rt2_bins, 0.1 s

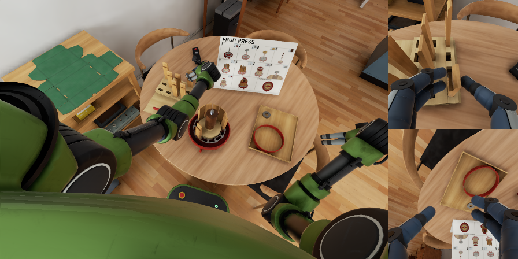R 491 -440 1000, 30 12 -95, -38 93 0, 55, tips 0 -36 145, 12 36 147, -12 35 147. L 767 243 866, 18 69 -70, 97 -25 0, 21, tips 0 19 146, 12 -18 146, -12 -18 146. Base. Camera 93 16 1619, 41 12 -91, 29 -96 0

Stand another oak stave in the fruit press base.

0 128 128 128 128 128 128 144 128 128 128 128 128 128 128 128 128 129 128 127 128 128 128 226 128 124 129 128 131 128 128 131 128 128 128 128
